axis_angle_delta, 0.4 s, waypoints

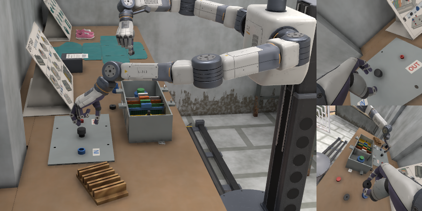R 570 -335 198, -12 3 -99, 25 97 0, 11, tips 15 28 125, 15 64 126, 7 45 63, -10 42 56, -22 42 51. L 785 125 77, -1 0 -100, -100 9 1, 46, tips 15 -16 125, 24 -77 125, 6 -78 126, -10 -40 66, -21 -39 59. Base. Camera 792 1525 752, -17 -90 -40, -98 18 3

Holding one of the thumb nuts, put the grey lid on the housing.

right position: -0.1 -0.6 0.2; rotation: -0.33 0.48 -0.81 0.2; gripper: 0.0; thumb: 0.1 1.6 -0.4; index: 0.2 -1.5 -0.4; middle: 0.0 0.0 0.0; ring: 0.0 -0.1 0.0; little: 0.0 0.0 0.0
left position: 2.3 -2.0 -2.0; rotation: 0.07 -0.09 0.99 4.2; gripper: 4.7; thumb: 0.0 0.0 0.0; ring: 0.0 0.0 0.0; little: 0.0 0.0 0.0
base: 0.0 0.0 0.0
